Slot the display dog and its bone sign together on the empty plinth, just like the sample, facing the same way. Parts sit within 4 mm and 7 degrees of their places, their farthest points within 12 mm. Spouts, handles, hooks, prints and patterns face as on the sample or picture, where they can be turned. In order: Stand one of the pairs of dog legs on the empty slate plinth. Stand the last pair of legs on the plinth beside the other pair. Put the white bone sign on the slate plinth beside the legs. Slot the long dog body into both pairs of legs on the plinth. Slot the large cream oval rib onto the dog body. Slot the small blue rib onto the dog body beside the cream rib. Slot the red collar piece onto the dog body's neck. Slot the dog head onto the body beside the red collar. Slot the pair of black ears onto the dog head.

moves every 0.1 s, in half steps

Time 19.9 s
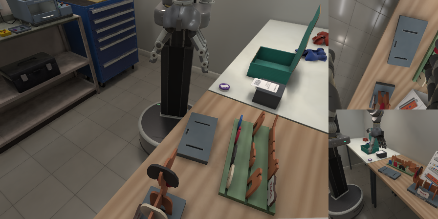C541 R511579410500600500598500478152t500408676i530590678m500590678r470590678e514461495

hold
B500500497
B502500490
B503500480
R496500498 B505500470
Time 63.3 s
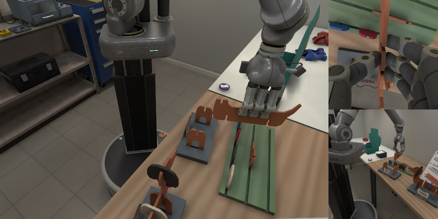C541 R566602371498599489478489403000t500487675i530510677m500509678r470509678e519467434

R476500509501536501500
R476500509501536501500
R474500511499538501500
R474498511499538501500
R476498509500536500500
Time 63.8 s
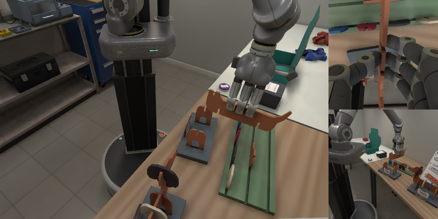C541 R559602374494599491446489417000t500487675i530510677m500509678r470509678e519467439

R474500508500536500500
R474500508500536500500
R474500511500536500500
R474500511501536501500
R476500509501536501500
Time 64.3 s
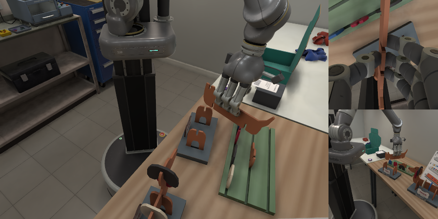C541 R552602376491599494420489441000t500487675i530510677m500509678r470509678e519466442

R474500508500538500500
R476498509500538500500
R474498511500536500500
R473500509499536501500
R476500509499536501500
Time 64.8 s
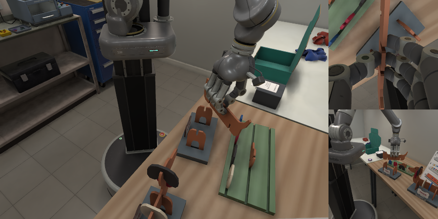C541 R545602379490599497404489473000t500487675i530510677m500509678r470509678e518465444

R476500509501536501500
R474500508501536501500
R473500509500538500500
R474500511500536500500
R476500509500536500500
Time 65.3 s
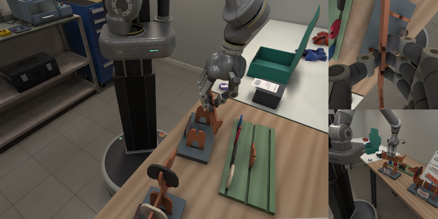C541 R538602381489599501401489508000t500487675i530510677m500509678r470509678e518464446

R474506508500536500500
R477510508500534500500
R481514506500524500500
R487516504500516500500e516510502
R494512503e513510502
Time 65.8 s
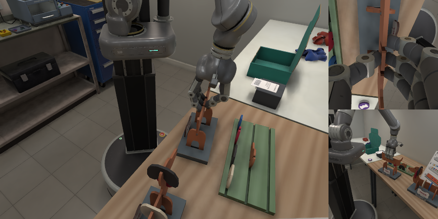C541 R532605383490599504407489535000t500487675i530510677m500509678r470509678e520466447

hold
R500500500500500500500
hold
hold
R500508500
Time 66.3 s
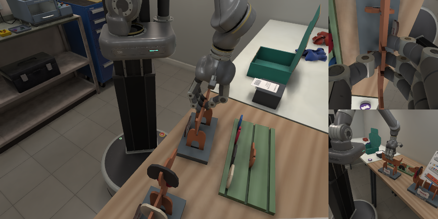C541 R532606383490599504407489535000t500487675i530510677m500509678r470509678e520466447

R500518500
R500518500
R500516500
R500518500
R500520500
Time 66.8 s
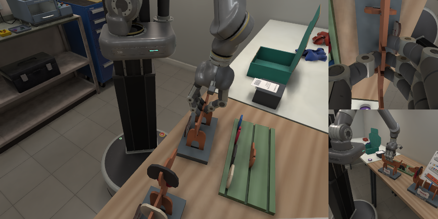C541 R532610383490599504407489535000t500487675i530510677m500509678r470509678e523469445

R500522500
R499524501
R499526501
R500526500
R500526500
